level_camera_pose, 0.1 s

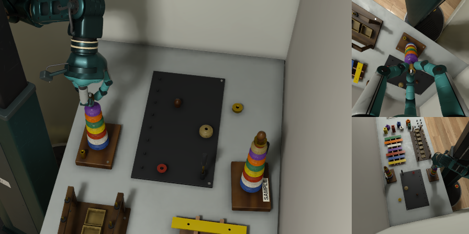R -197 1112 874, 0 100 0, 13 0 99, 12, tips 0 -12 152, 15 9 152, -12 7 152. Base. Camera 1332, 1 81 59, 100 -1 0
R451778469500600500513500599012t500500500i500500500m500500500 B500500500

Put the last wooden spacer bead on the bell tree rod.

R451782469500600500513500599000t500506497i491494495m508496496
